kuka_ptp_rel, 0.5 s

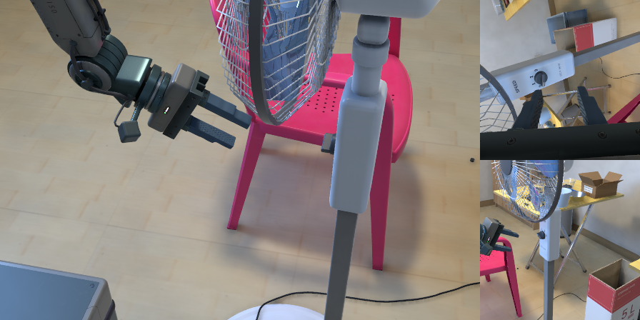R joints 96 40 15 129 7 -50 -95, 124 -569 865, 7 -87 -48, 9 49 -87, 46. Torso joints 486. Camera -596 -752 1479, 72 18 -67, 22 -98 -2

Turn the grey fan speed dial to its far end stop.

PTP_REL {A1 -4.96, A2 14.40, A3 1.67, A4 -9.38, A5 3.34, A6 -24.78, A7 1.86}
GRIP(40.0)
